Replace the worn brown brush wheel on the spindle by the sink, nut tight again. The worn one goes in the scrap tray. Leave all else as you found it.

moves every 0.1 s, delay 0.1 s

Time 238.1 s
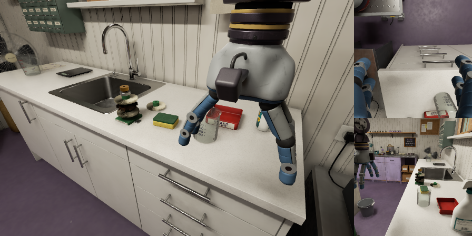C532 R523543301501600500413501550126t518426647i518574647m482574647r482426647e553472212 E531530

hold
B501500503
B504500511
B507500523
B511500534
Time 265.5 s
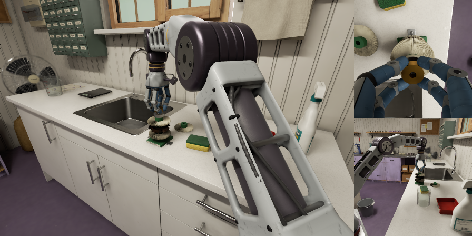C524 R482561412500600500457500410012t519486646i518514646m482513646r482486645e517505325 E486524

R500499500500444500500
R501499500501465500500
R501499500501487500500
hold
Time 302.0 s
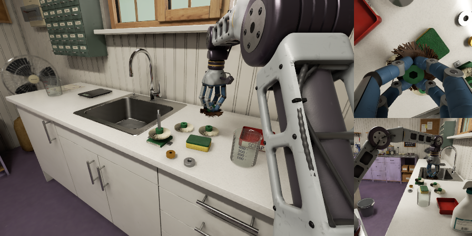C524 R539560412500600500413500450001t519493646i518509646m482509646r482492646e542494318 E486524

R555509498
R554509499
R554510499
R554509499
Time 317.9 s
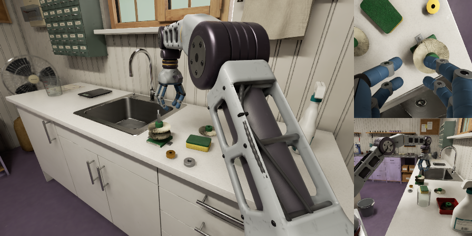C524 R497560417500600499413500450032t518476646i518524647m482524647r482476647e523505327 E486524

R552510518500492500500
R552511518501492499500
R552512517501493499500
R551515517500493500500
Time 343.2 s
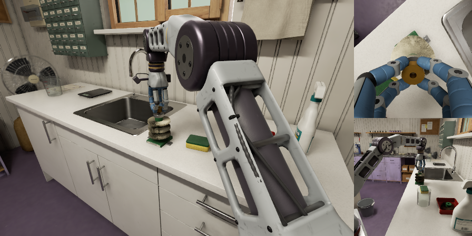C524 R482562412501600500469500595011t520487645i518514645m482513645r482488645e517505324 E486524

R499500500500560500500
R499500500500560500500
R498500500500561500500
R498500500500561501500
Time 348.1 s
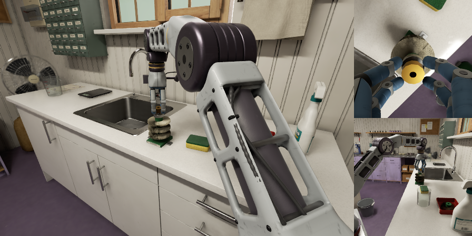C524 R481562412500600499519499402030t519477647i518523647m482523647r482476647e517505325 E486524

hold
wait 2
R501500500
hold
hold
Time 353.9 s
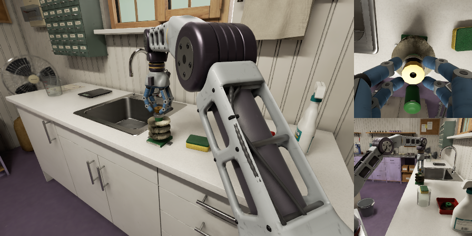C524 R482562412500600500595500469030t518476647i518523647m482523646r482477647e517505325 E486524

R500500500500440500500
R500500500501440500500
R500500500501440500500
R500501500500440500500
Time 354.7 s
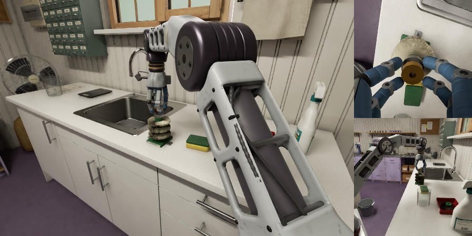C524 R482562412500600500510500599030t518477647i518523646m482523646r482477647e517505325 E486524

R500499500500440500500
R500500500500440500500
R500500500501440500500
R500500500501440500500
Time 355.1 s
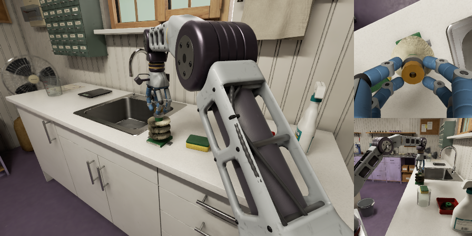C524 R482562412500600500428500570030t518477647i518523646m482523646r482477647e517505325 E486524

R500499500500440500500
R500500500500439500500
R500501500500439500500
R501500500501440500500
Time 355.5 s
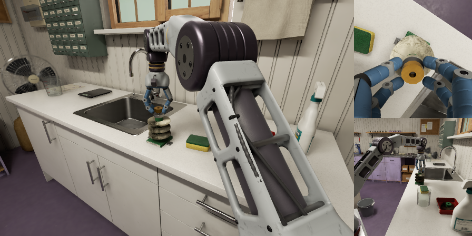C524 R482562412500600500401500488030t518477647i518523646m482523646r482477647e517505325 E486524

R500500500501440500500
R500499500501440500500
R500500500500440500500
R500500500500440500500
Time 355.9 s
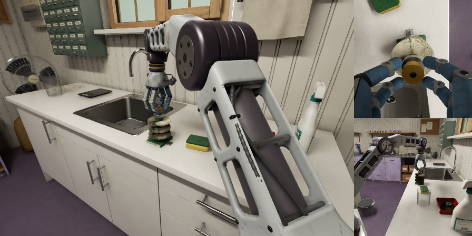C524 R482562412500600500447500415030t518477647i518523646m482523646r482477647e517505325 E486524

R500500500501444500500
R500501500501464500500
hold
R500500500500498500500
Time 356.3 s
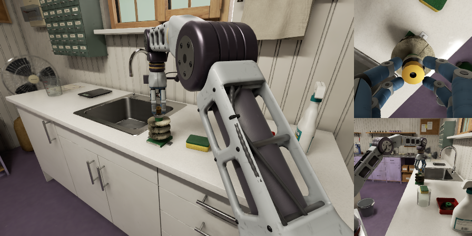C524 R482562412500600500519500402030t518477647i518523646m482523646r482477647e517505325 E486524

hold
Rt500502500i500499500m500499500r500502500
R500500500500501500500t500505500i500495500m500496500r500505500
R500500500500502500500t500505500i500492500m500492500r500505500
R500500500500504500500t500505500i500496500m500496500r500505500
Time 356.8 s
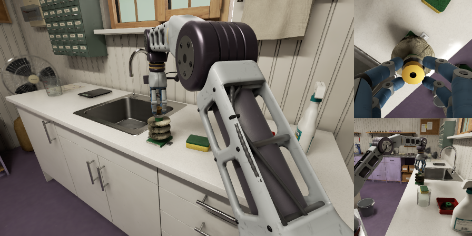C524 R482562412500600500521500402027t518479647i518522646m482522646r482478647e517505325 E486524

R500500500500505500500t500505500i500495500m500496500r500505500
R500500500500507500500t500502500i500499500r500502500
R500500500500513500500t500503498i500495498m500495498r500505498
R500500500499530500500t500506497i500490496m500490496r500509496
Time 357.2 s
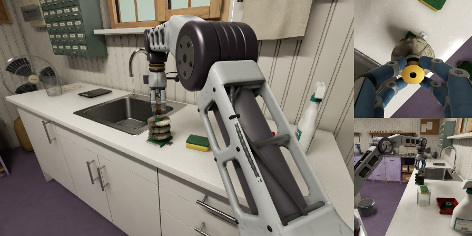C524 R482562412500600500513500401017t518484647i518516647m482517646r482483647e517505325 E486524

R500500500499547500500t500508497i500490496m500489496r500510496
R500500500500556500500t500505499i500493498m500492498r500507498
R500500500500559500500t500504499i500492498m500492498r500507498
R500500500499560500500t500505498i500491497m500491497r500508497
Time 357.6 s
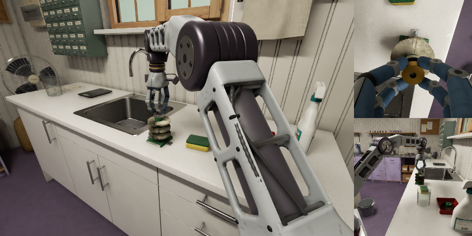C524 R482562412500600500454500411012t519486646i518514645m482515645r482486646e517504325 E486524

R500500500499561500500t500506497i500490496m500490496r500510496
R500500500499561500500t500507497i500490496m500489496r500511496
R500500500499560500500
R500500500499560500500i500490496m500490496
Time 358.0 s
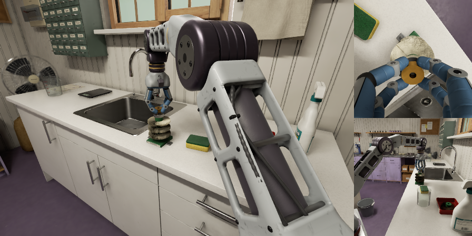C524 R482562412500600500402500480011t519487645i518513646m482514645r482486646e517504324 E486524

R500500500500561500500
R500500500500561500500
R500499500499560500500
R500499500499560500500t499507498i500489496m500489496r500511496
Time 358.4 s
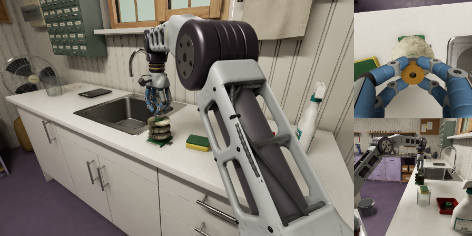C524 R482562412500600501424500564011t519487645i518513646m482514645r482486646e517504324 E486524

R500500500499561500500
R500500500500561500500
R500500500500560500500
R500500500500560500500
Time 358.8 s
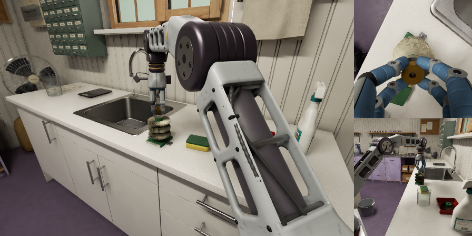C524 R482562412500600500503500600010t519487646i518513646m482514645r482486646e517505325 E486524

R500500500499560500500
R500500500499560500500
R500500500500561500500
R500500500500561500500
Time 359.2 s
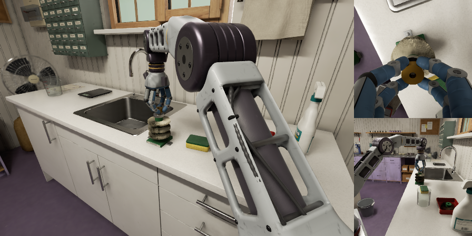C524 R482562412500600500579500561010t519487646i518513646m482514645r482486646e517505325 E486524

R500500500500560500500
R500500500500560500500
R500500500499561500500
R500500500499561500500
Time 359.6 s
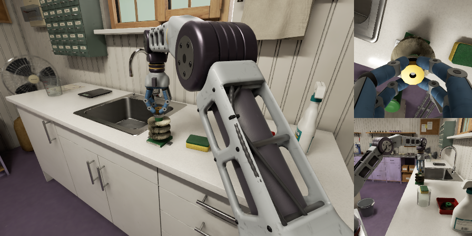C524 R482562412500600500597500476010t519487646i518513646m482514645r482486646e517505325 E486524

R500500500500556500500
R500500500500535500500
R500500500500513500500t499505498i500491497m500491497r500509497
Rt499504499i500493498m500493498r500507498
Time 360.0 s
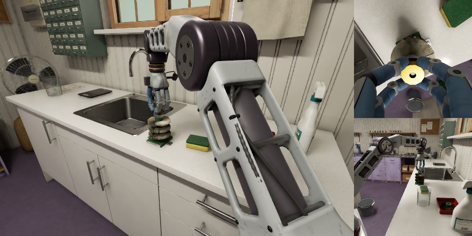C524 R482562412500600500555500416010t519487646i518513646m482514645r482486646e517505325 E486524

Rt499504498
Rr500508497
Rt500505498i500491497m500491497r500509497
hold
R500501500
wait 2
R500501501500498500500t499504498i500493497m500493497r500508497
R500501501500494500500t499499500i500500499m500499499r500502499
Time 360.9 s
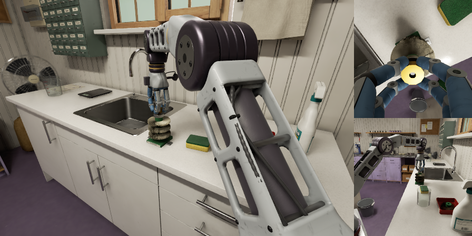C524 R482562412500600500553500415010t519487646i518513646m482514646r482485646e517505325 E486524

R500501501500491500500t499492500i500507500m500507500r500494500
R500501500500486500500t499491501i500509501m500509501r500492501
R500501500500470500500t499491501i500509501m500509501r500491501
R500500500500453500500t500496501r500495501
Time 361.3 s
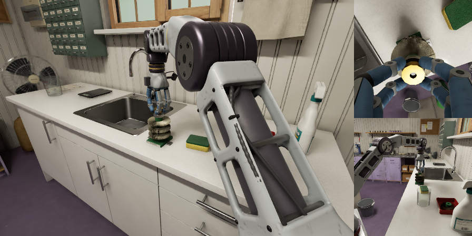C524 R482562412500600500564500424022t518480646i518519646m482519646r482481646e517505325 E486524

R500500500501444500500t500499500i500502500m500502500r500498500
R500500500501441500500
R500500500500440500500i500499500m500499500
R500500500500440500500
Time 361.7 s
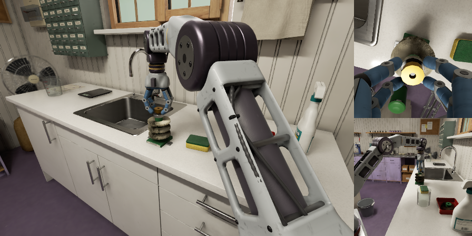C524 R482562412500600500600500490031t518477646i518524647m482524646r482477647e517505325 E486524

R500500500501440500500
R500500500501440500500
R500500500500440500500
R500499500500439500500
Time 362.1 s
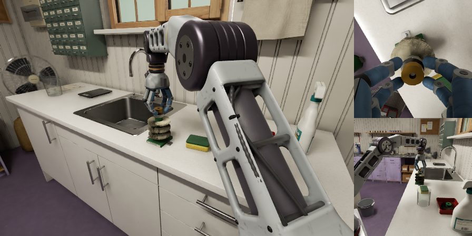C524 R482563412501600500570499571030t518477646i518523647m482523646r482477647e517505324 E486524

R500500500500439500500
R500500500500440500500
R500500500500440500500
R500500500501440501500
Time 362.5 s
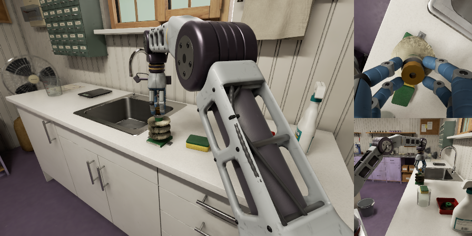C524 R482562412500600500488500599030t518477646i518523647m482523646r482477647e517505325 E486524

R500500500501440501500
R500500500501440500500
R500500500500440499500
R500500500500439499500
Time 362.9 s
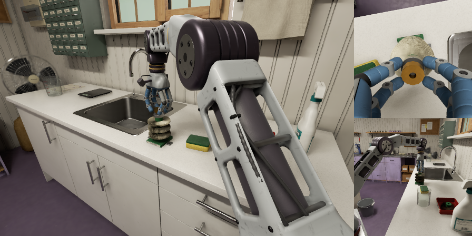C524 R482562412499600501415499553030t518477646i518523647m482523646r482477647e517504324 E486524

R500500500500439500500
R500500500501440500500
R500500500501440500500
R500500500500440500500
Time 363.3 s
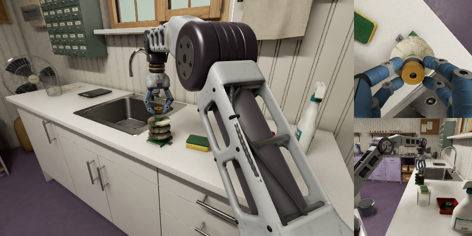C524 R482562412500600500406500466030t518477646i518523647m482523646r482477647e517505325 E486524

R500500500500440500500
R500500500501440500500
R500500500501440500500
R500500500500444500500
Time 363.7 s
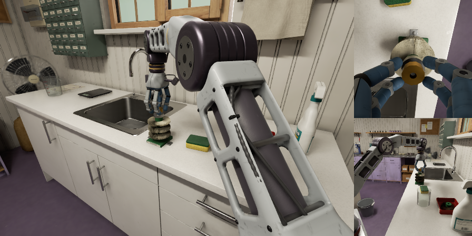C524 R482562412500600500467500405030t518477646i518523647m482523646r482477647e517505325 E486524

R500500500500464500500
hold
R500500500500498500500
hold
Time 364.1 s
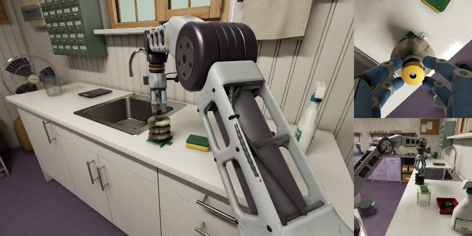C524 R482562412500600500521500402030t518477646i518523647m482523646r482477647e517505325 E486524

Rt500501500i500498500m500499500r500502500
R500500500500501500500t500505500i500495500m500495500r500505500
R500500500500502500500i500495500r500505500
R500500500500503500500t500504500i500495500m500496500r500505500
R500500500500505500500t500504500i500495500m500496500r500505500
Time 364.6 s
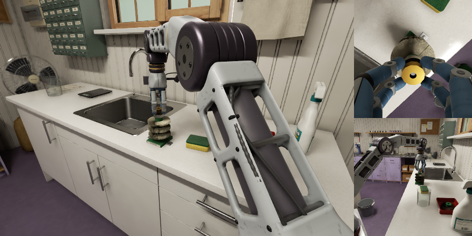C524 R482562412500600500519500402021t518481646i518519647m482519646r482481647e517505325 E486524

R500500500500508500500t500504500i500495500m500496500r500505500
R500500500500513500500t501500500i500499500m500499500r500501500
R500500500500530500500t500503499i500494498m500495498r500505498
R500500500500547500500t500506497i500490496m500490496r500510496
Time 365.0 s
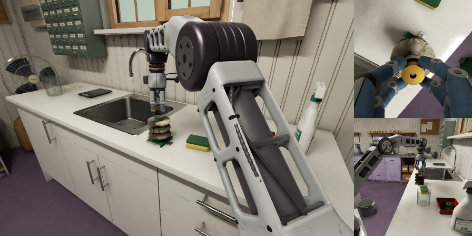C524 R482562412500600500502500400016t519483647i518516647m482517647r482484647e517505325 E486524

R500500500500556500500t500507497i500489495m500490496r500511495
R500500500499559500500t500504499i500492497m500493498r500508497
R500500500499560500500t500505499i500491497m500492498r500510497
R500500500500561500500i500489496m500491497r500511496
